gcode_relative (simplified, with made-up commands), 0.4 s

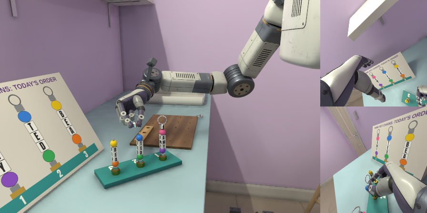R 498 -75 135, -42 73 -54, 87 50 0, 3, tips 16 33 125, 16 58 126, 6 44 67, -10 41 60, -21 41 54. L 625 -19 495, 0 0 -100, -100 0 0, 96, tips 15 12 123, 21 -106 124, 4 -106 125, -13 -107 122, -28 -104 102. Camera 281 565 364, 21 -94 -26, -98 -21 -2

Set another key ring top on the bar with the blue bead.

T1 G91 G1 X-14.1 Y13.2 Z-3.2 A1.3 B-0.2 C0.0 S0.5
